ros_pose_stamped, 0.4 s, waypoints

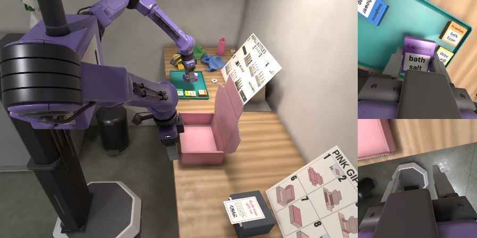R 397 -206 1055, 22 0 -98, 0 -100 0, 60. L 529 437 928, 21 2 -98, 25 -97 3, 54. Base. Camera 341 -711 1632, 10 74 -66, 100 -6 7
right_pose: {position: {x: 0.3971, y: -0.2058, z: 1.0551}, orientation: {x: -0.994, y: -0.002, z: -0.109, w: 0.002}}
right_gripper: {position: 0.0602}
left_pose: {position: {x: 0.5291, y: 0.4366, z: 0.9280}, orientation: {x: 0.986, y: 0.126, z: 0.105, w: 0.001}}
left_gripper: {position: 0.0541}
base: {forward: 0.0000, left: 0.0000, turn_left: 0.000}

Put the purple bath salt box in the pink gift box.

right_pose: {position: {x: 0.3973, y: -0.2057, z: 1.0552}, orientation: {x: -0.994, y: -0.002, z: -0.110, w: 0.002}}
left_pose: {position: {x: 0.5412, y: 0.2677, z: 0.9705}, orientation: {x: 0.994, y: 0.035, z: 0.103, w: 0.004}}
left_gripper: {position: 0.0445}
